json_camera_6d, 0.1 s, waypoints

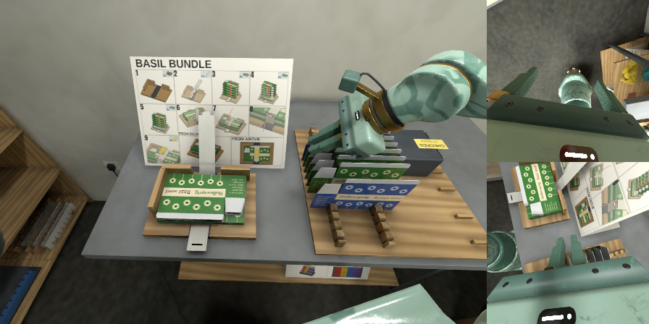R 150 -36 468, -56 31 77, 10 -89 44, 13. L -630 270 340, 7 67 74, 55 -64 54, 110. Base. Head -15 50. Camera 536, 0 -64 -77
{"right": {"position": [0.150, -0.036, 0.468], "rotation": [-0.822, -0.324, -0.468, 0.103, -0.893, 0.437], "gripper": 0.013}, "left": {"position": [-0.630, 0.270, 0.340], "rotation": [-0.835, -0.366, 0.411, 0.546, -0.641, 0.539], "gripper": 0.110}, "base": [0.000, 0.000, 0.000], "head": [-0.262, 0.872]}

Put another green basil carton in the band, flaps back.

{"right": {"position": [0.237, -0.041, 0.472], "rotation": [-0.738, -0.409, -0.537, 0.070, -0.838, 0.541], "gripper": 0.013}, "left": {"position": [-0.630, 0.270, 0.341], "rotation": [-0.832, -0.372, 0.412, 0.552, -0.637, 0.539], "gripper": 0.110}, "base": [0.000, 0.000, 0.000], "head": [-0.260, 0.872]}
